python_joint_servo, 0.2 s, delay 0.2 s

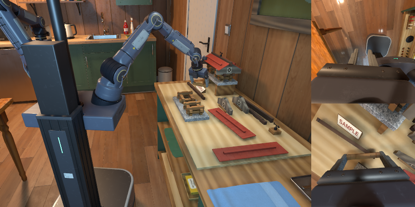R joints 29 38 -46 81 45 38 -57, 378 -677 113, 31 -21 -93, -56 -83 0, 99. L joints 20 -7 9 114 -20 70 -5, 316 326 283, 0 0 -100, 0 -100 0, 29. Torso joints 540. Base. Camera -945 -525 610, 89 10 -44, 10 -99 -1
right.servo_j([0.514, 0.659, -0.794, 1.411, 0.787, 0.668, -0.999])
right.gripper.move(0.099)
left.servo_j([0.343, -0.122, 0.155, 1.983, -0.345, 1.229, -0.082])
left.gripper.move(0.029)
torso.move(0.540)
base.move(0.000, 0.000, 0.000)

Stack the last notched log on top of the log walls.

right.servo_j([0.625, 0.520, -0.702, 1.554, 0.783, 0.733, -1.436])
right.gripper.move(0.089)
left.servo_j([0.343, -0.122, 0.155, 1.982, -0.345, 1.230, -0.082])
